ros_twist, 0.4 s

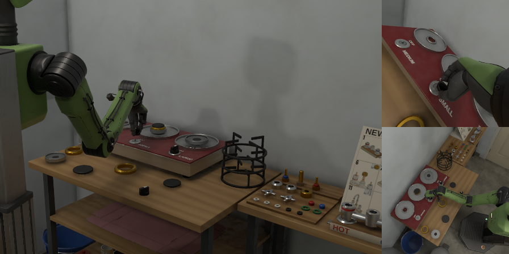R 635 -127 930, -1 0 -100, 100 8 -1, 28, tips 15 26 124, 24 69 125, 6 69 125, -10 43 56. Base. Camera -1132 -932 1559, 91 29 -30, 31 -95 2

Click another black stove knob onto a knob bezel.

twist: {linear: {x: 0.017, y: 0.013, z: 0.003}, angular: {x: -0.01, y: -0.01, z: 0.05}}
gripper: {position: 0.014}
thumb: {thumb_x: 0.000, thumb_y: 0.000, thumb_z: 0.000}
index: {index_x: 0.000, index_y: 0.000, index_z: 0.000}
middle: {middle_x: 0.000, middle_y: 0.000, middle_z: 0.000}
ring: {ring_x: 0.000, ring_y: 0.000, ring_z: 0.000}
cmd_vel: {linear: {x: 0.000, y: 0.000}, angular: {z: 0.000}}
